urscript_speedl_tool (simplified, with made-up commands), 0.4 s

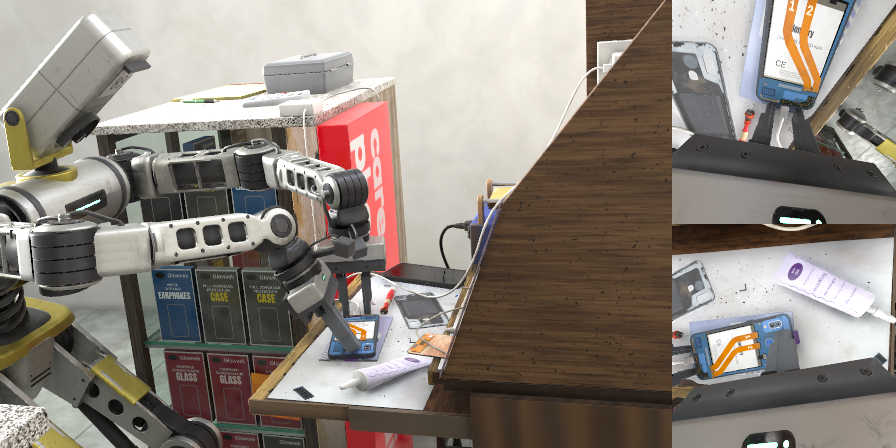R -24 498 1149, 48 87 -5, -9 0 -100, 0. L -11 508 1306, 0 100 0, -100 0 9, 25. Camera 523, -2 26 96, 100 9 0

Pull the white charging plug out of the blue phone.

right: speedl(in_tool([0.000, 0.000, 0.000, 0.00, 0.00, 0.00]), a=5)
right: rq_move(254)
left: speedl(in_tool([0.000, 0.000, 0.000, 0.00, 0.00, 0.02]), a=5)
left: rq_move(255)
